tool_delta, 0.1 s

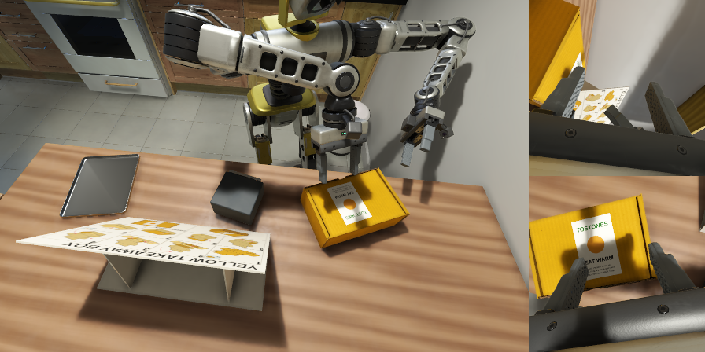R 179 466 303, 15 86 -48, -95 0 -30, 70. L 397 488 375, -42 10 -90, 4 -99 -13, 70. Base. Camera 660, 1 85 53, 100 -1 0

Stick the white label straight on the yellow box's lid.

R503504496500503500500 L500500500 B500500500
